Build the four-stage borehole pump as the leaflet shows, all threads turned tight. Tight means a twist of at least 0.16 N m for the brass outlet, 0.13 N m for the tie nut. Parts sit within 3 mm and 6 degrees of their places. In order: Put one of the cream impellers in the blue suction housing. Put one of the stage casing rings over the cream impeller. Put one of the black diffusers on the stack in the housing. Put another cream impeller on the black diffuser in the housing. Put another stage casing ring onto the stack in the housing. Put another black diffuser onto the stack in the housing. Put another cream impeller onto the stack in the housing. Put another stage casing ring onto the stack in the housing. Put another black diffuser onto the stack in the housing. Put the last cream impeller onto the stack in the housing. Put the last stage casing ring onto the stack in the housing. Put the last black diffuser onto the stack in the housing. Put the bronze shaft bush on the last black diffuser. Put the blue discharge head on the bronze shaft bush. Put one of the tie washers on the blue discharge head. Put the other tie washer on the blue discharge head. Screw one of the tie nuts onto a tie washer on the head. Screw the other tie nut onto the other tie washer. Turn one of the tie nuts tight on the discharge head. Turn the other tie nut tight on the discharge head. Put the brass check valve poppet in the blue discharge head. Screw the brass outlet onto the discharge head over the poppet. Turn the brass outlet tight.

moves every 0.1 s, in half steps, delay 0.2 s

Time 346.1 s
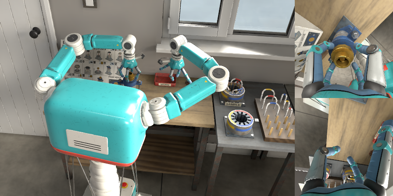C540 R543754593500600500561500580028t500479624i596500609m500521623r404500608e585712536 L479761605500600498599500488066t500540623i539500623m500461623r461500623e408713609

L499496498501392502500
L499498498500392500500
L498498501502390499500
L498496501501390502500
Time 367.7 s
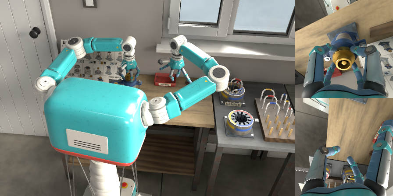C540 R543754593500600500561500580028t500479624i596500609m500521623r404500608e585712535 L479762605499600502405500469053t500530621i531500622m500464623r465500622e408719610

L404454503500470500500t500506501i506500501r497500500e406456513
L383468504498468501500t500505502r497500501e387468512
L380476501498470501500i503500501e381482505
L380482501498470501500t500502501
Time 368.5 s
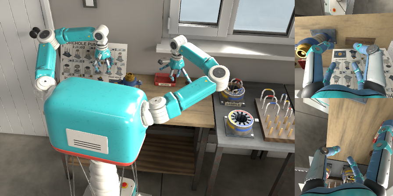C540 R543754593500600500561500580028t500479624i596500609m500521623r404500608e585711535 L440747606500600500423500437065t500539623i539500623m500461623r460500623e370709611

L434508501498476501500
L465506501498484501500
hold
L499498498
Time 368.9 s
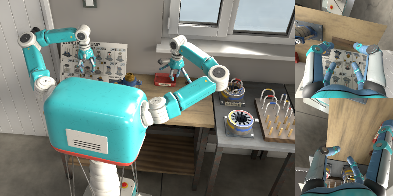C540 R543754593500600500561500580028t500479624i596500609m500521623r404500608e585711535 L420748606500600500438500422065t500539623i540500623m500461623r460500623e349710604

hold
hold
hold
hold
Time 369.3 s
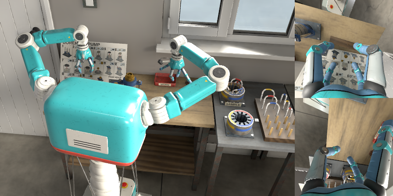C540 R543754593500600500561500579028t500479624i596500609m500521623r404500608e585711535 L418748606500600500440500420065t500539623i540500623m500461623r460500623e348710603

hold
hold
hold
hold
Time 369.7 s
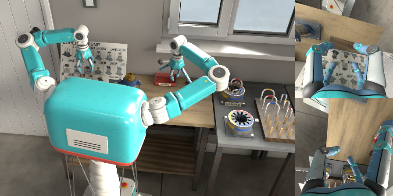C540 R543754593500600500561500580028t500479624i596500609m500521623r404500608e585711535 L418748606500600500440500420065t500539623i540500623m500461623r460500623e348710603

hold
hold
hold
hold
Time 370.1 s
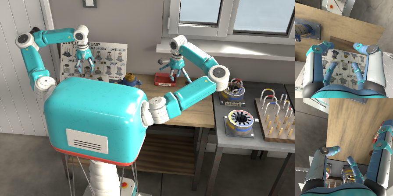C540 R543754593500600500561500580028t500479624i596500609m500521623r404500608e585711535 L418748606500600500440500420065t500539623i540500623m500461623r460500623e348710603

done
